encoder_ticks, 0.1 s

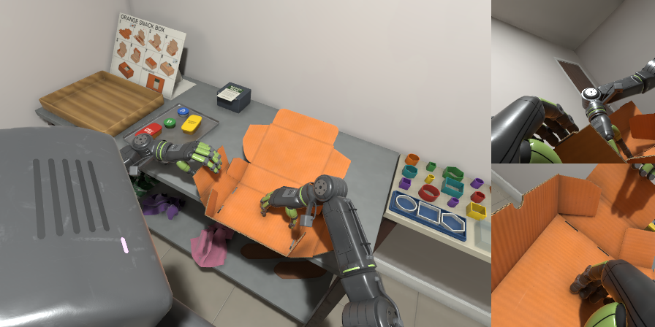R joints 57 25 -52 80 85 -79 -50, 506 -58 857, 0 1 -100, -1 100 1, 73, tips 15 3 125, 21 90 125, 4 91 125, -12 91 121, -27 91 109. L joints 24 44 -18 92 137 -64 -78, 462 160 970, 17 -82 -55, -10 54 -84, 55, tips 15 -11 124, 21 -80 125, 4 -81 125, -12 -81 122, -28 -83 109. Torso joints 382. Base. Camera 24 -178 1564, 63 32 -70, 50 -86 6
2700,2333,1451,2954,3012,1150,1484,73,15,3,125,21,90,125,4,91,125,-12,91,121,-27,91,109,2325,2554,1843,3098,3604,1323,1164,55,15,-11,124,21,-80,125,4,-81,125,-12,-81,122,-28,-83,109,382,0,0,2048

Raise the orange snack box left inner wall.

2686,2330,1445,2939,3011,1156,1466,73,14,7,125,21,90,125,3,98,127,-12,91,121,-28,93,108,2390,2523,1777,3112,3575,1358,1202,50,14,-15,124,21,-80,125,4,-81,125,-12,-81,122,-28,-84,109,380,0,0,2048
